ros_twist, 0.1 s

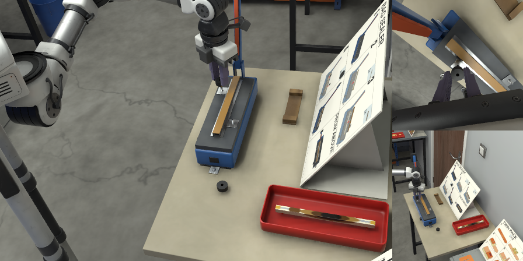R 694 -98 115, -1 1 -100, 18 -98 -1, 25. Base. Camera 224 -1037 941, 27 67 -69, 86 -48 -14

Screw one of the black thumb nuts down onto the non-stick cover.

twist: {linear: {x: -0.001, y: -0.004, z: -0.016}, angular: {x: 0.00, y: 0.00, z: 0.00}}
gripper: {position: 0.016}
cmd_vel: {linear: {x: 0.000, y: 0.000}, angular: {z: 0.00}}
